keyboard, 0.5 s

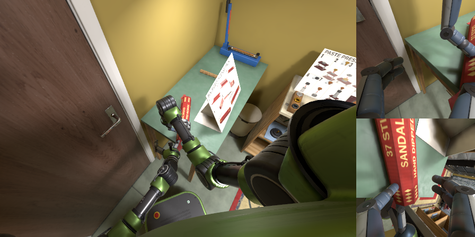R 27 764 419, 61 79 -4, 79 -61 -6, 69, tips 0 -45 146, 12 41 147, -12 41 147. L -90 810 362, -47 35 81, 88 26 40, 121, tips 0 105 125, 12 -33 147, -12 -33 147. Base. Head -20 57. Camera 1660, 0 84 54, 100 0 0

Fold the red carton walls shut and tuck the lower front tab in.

R> x31 index 0 -13 0 middle 0 -13 0 L> x17 thumb 0 -3 2
